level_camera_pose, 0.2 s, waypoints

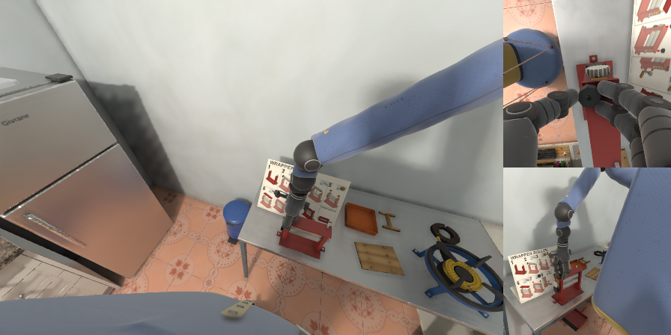R 162 667 359, 0 100 -1, 51 1 86, 23, tips 0 -23 177, 15 23 178, -15 22 178. Camera 878, 0 70 71, 100 0 0
R541667340500600499551501586023t500500500i500500500m500500500

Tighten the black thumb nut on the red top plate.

R540667340500600499569501572003t500530485i500476491m500476490
